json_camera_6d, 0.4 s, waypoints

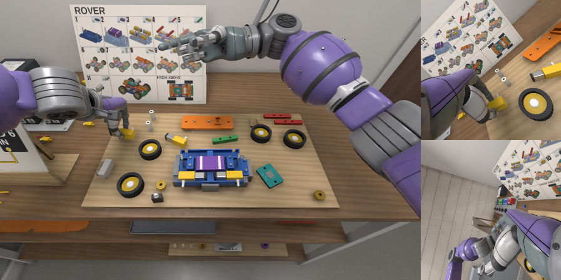R -58 -176 357, -67 42 -62, -73 -22 64, 52, tips 15 1 124, 15 92 125, 7 44 75, -10 41 66. L -239 -26 531, -7 64 76, -7 76 -65, 5, tips 15 -31 124, 17 -59 126, 7 -43 69, -10 -40 60. Base. Head 0 50. Camera 1255, 0 -64 -77
{"right": {"position": [-0.058, -0.176, 0.357], "rotation": [-0.132, -0.881, -0.454, -0.733, -0.221, 0.643], "gripper": 0.052, "thumb": [0.015, 0.001, 0.124], "index": [0.015, 0.092, 0.125], "middle": [0.007, 0.044, 0.075], "ring": [-0.010, 0.041, 0.066]}, "left": {"position": [-0.239, -0.026, 0.531], "rotation": [0.995, 0.104, 0.009, -0.074, 0.760, -0.646], "gripper": 0.005, "thumb": [0.015, -0.031, 0.124], "index": [0.017, -0.059, 0.126], "middle": [0.007, -0.043, 0.069], "ring": [-0.010, -0.040, 0.060]}, "base": [0.000, 0.000, 0.000], "head": [0.001, 0.874]}

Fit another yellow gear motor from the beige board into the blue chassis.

{"right": {"position": [-0.063, -0.175, 0.358], "rotation": [-0.131, -0.881, -0.454, -0.732, -0.223, 0.644], "gripper": 0.051, "thumb": [0.015, 0.001, 0.124], "index": [0.015, 0.092, 0.125], "middle": [0.007, 0.044, 0.074], "ring": [-0.010, 0.041, 0.065]}, "left": {"position": [-0.224, -0.040, 0.507], "rotation": [0.914, 0.398, -0.074, -0.350, 0.686, -0.638], "gripper": 0.000, "thumb": [0.018, -0.059, 0.113], "index": [0.021, -0.032, 0.112], "middle": [0.007, -0.043, 0.065], "ring": [-0.010, -0.042, 0.057]}, "base": [0.000, 0.000, 0.000], "head": [0.001, 0.873]}
